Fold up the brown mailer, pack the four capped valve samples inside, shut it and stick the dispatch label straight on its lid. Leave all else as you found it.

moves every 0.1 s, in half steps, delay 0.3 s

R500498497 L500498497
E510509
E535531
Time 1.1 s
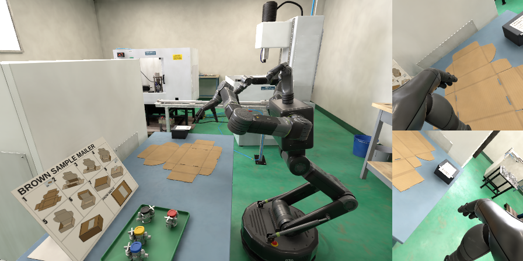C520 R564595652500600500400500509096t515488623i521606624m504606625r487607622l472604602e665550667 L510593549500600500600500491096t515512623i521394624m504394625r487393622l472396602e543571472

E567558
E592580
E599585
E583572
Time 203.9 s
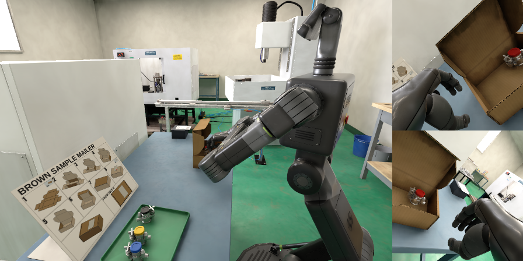C520 R561617554472594519422466552021t515529624i521564625m504565626r487566621l472567609e669570554 L518618491476597510589526462046t514484624i524422626m506422625r490460566l479461560e509595412

L431502417500514500500
L426502421500516500500e476424366
L426502421500516500500e485408369
L425502420500516500500m500499500e497400375
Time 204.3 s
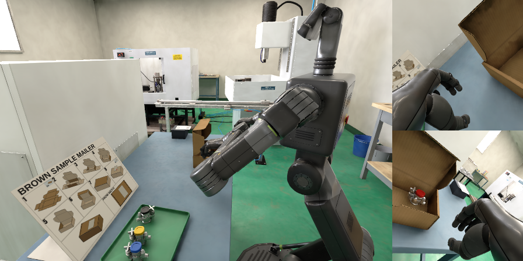C520 R561617554471594519422465552021t515529624i521564625m504565626r487566621l472567609e669570554 L507619472477597512586526456047t514484624i524422626m506422625r490460566l479461560e502587385

L426502421500516500500e512398386
L425502422500516500500
L427500423500516500500
L426502421500516500500i500499500
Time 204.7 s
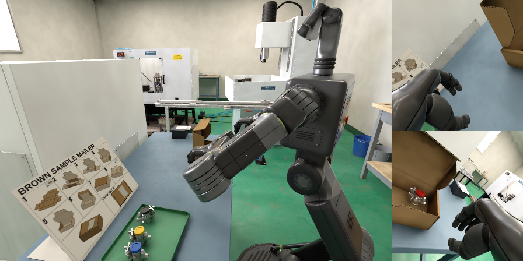C520 R560617553472594519422466552021t515529624i521564625m504565626r487566621l472567609e669570554 L491620455478597514580526446047t514484624i524422626m506422626r490460566l479461560e501567358

L425500422502518499500
L425502422502518499500
L426502424500516500500
L427502425500516500500t501501500
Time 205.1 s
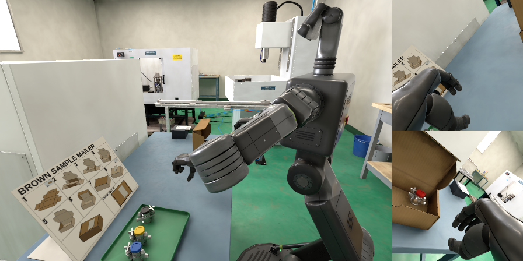C520 R560617553471594519422465552021t515529624i521564625m504565626r487566621l472567609e669570554 L475620438481597517573526436048t514484624i524422626m506421626r490460566l479461560e508547342

L429502424500516500500
L430502426500516500500
L444500443500512500500
L461500462500508500500
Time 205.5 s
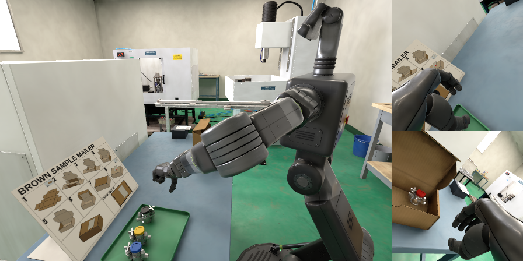C520 R560617553472594520422465552021t515529624i521564625m504565626r487566621l472567609e669570554 L459621421483597519564526428048t515485624i524421626m506421626r490460566l479461560e512537337

L468498472500508500500
L470498473500508500500
L474500475500506500500
L484500484
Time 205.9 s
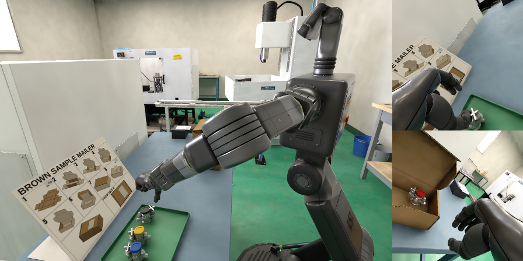C520 R560617553472594520422465552021t515529624i521564625m504565626r487566621l472567609e669570554 L449621411484597520559526423049t515485624i524421626m506421626r490460566l479461560e512533338

hold
hold
hold
hold
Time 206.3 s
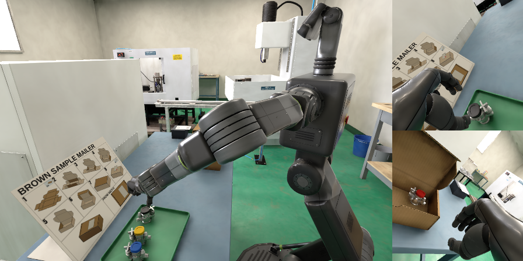C520 R560617553472594520422465552021t515529624i521564625m504565626r487566621l472567609e669570554 L446621407485597521557526422049t515485624i524421626m506421626r490460566l479461560e511532339

hold
L503498503
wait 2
L500502503
L496522508
L493544511
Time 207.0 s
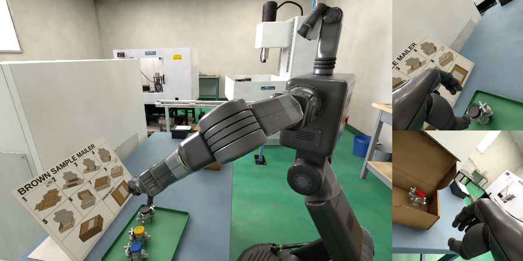C520 R560617553472594520422465552021t515529624i521564625m504565626r487566621l472567609e669570553 L446621408485597521557526422049t515485624i524421626m506421626r490460566l479461560e511532339

L494550508
L494544505t500499500
L495534507e507552499
L498526504i500501500m500501500
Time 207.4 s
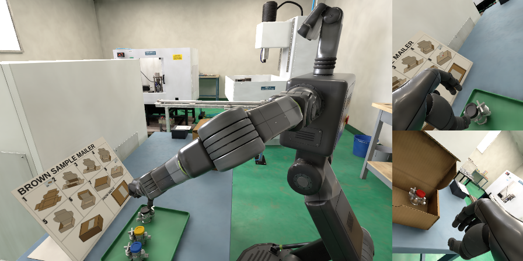C520 R560617553472594520422465552021t515529624i521564625m504565626r487566621l472567609e669570554 L445628409485597521557526422049t515485624i524421626m506421626r490460566l479461560e511542339

L503524500
L500520503
L500514503
hold
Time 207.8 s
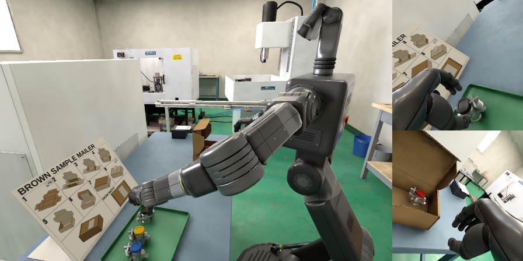C520 R560617553472594520422466552021t515529624i521564625m504565626r487566621l472567609e669570554 L444635409485597521557526422048t515485624i523422626m506422626r490460566l479461560e512550339

hold
Lt500498500i500503500m500503500
Lt500495500i500506500m500505500
Li500506500m500505500
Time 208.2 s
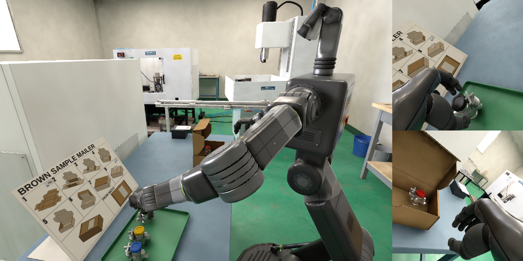C520 R560617553472594520422465552021t515529624i521564625m504565626r487566621l472567609e669570554 L444638410485597521557526422047t515484624i523422626m506422625r490460566l479461560e512552340

Lt499496500i500506500m500505500
Lt499496500i500506500m500505500
Lt500496500i500506500m500505500
Lt500496500i500507500m500506500
Lt500495500i500507500m500506500
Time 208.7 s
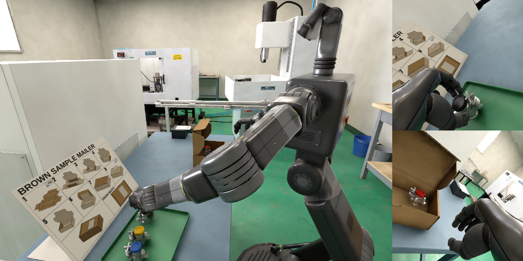C520 R560617553472594520422465552021t515529624i521564625m504565626r487566621l472567609e669570554 L444638410485597521557526422035t515479624i523430626m506429626r490460566l479461560e512552340

Lt500496499i500503499m500502499
Lt501484496i499507497m500506497r500500498l500500498
Lt503472491i498512495m500511494r500500497
Lt503469489i498515495m500514494l500500497
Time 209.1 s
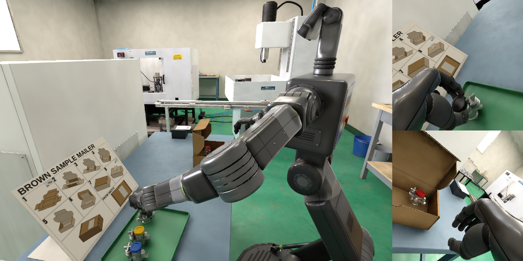C520 R560617553472594520422465552021t515529624i521564625m504565626r487566621l472567609e669570554 L444638410485597521557526422027t515477625i524436626m506434626r490460566l479461560e512552340

L501494502t503469489i498516495m499515494r500500497
L501480502r500500497l501500498
L500464500l501499498
L500444500t504469489r499500497l500499498
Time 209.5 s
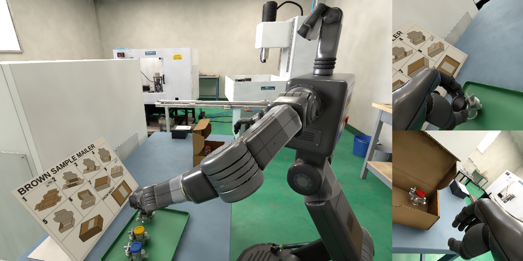C520 R560617553472594520422466552021t515529624i521564625m504565626r487566621l472567609e669570554 L444638409485597521557526422024t515474624i524437625m507434625r491460563l479461557e512552339

L503428503
L508424509500500500500r500499497l500500498
L527442529500494500500
L550462550500490500500r500499498l500499498
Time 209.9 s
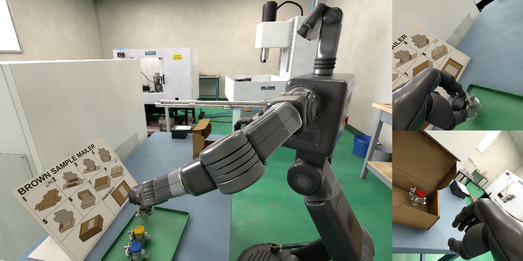C520 R560617553472594520422466552021t515529624i521564625m504565626r487566621l472567609e669570554 L444629409485597521557526422023t514474624i525438625m506434625r490460560l479460554e510540339

L568482566500486500500
L576490575500484500500
L580494579502484499500r500499499l500499499
L578496578500484500500
